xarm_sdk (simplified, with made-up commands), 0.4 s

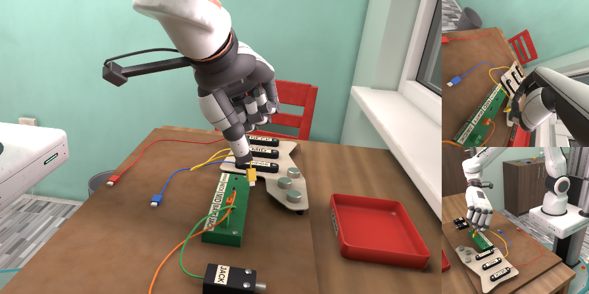R 599 12 863, 41 3 -91, -6 100 0, 0, tips 25 57 155, 27 74 158, 9 64 89, -14 61 79, -31 59 72. Base. Camera 621 -515 1106, -12 91 -40, 99 15 6
arm.set_servo_cartesian([598.5, 12.1, 863.2, 179.8, 24.3, -176.7])
arm.set_gripper_position(0)
arm.move_thumb(24.5, 57.4, 155.3)
arm.move_index(27.1, 74.1, 157.7)
arm.move_middle(9.3, 64.0, 88.7)
arm.move_ring(-14.3, 61.0, 79.2)
arm.move_little(-31.1, 59.3, 71.7)
base.move(0.0, 0.0, 0.0)

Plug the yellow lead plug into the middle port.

arm.set_servo_cartesian([579.0, 14.6, 846.9, 179.7, 24.2, -176.7])
arm.set_gripper_position(3)
arm.move_thumb(24.8, 64.7, 151.8)
arm.move_index(28.2, 66.5, 153.3)
arm.move_middle(9.3, 64.0, 88.6)
arm.move_ring(-14.9, 61.0, 79.6)
arm.move_little(-30.2, 58.7, 72.6)
base.move(-0.2, 0.0, 0.0)
